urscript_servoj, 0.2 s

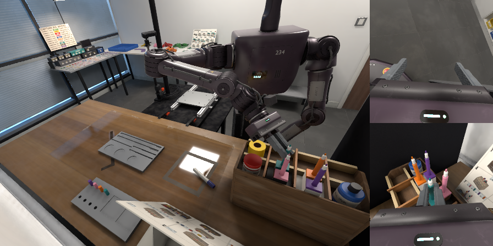R joints 106 55 -109 127 -26 -27 -68, 538 -44 1180, 70 51 -50, 59 -81 0, 11. L joints 19 8 -124 50 -68 -44 125, 18 271 614, -20 66 -72, 71 61 36, 110. Torso joints 834. Base. Camera 906 -270 1576, -79 -13 -60, -9 99 -10
servoj([1.8552, 0.9661, -1.9103, 2.2172, -0.4613, -0.4734, -1.1800]) # right
rq_move(230) # right
servoj([0.3295, 0.1410, -2.1649, 0.8721, -1.1833, -0.7624, 2.1783]) # left
rq_move(0) # left
set_torso([0.834])
set_base([0.000, 0.000, 0.0000])

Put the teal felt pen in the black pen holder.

servoj([1.8553, 0.9657, -1.9095, 2.2160, -0.4621, -0.4721, -1.1792]) # right
rq_move(200) # right
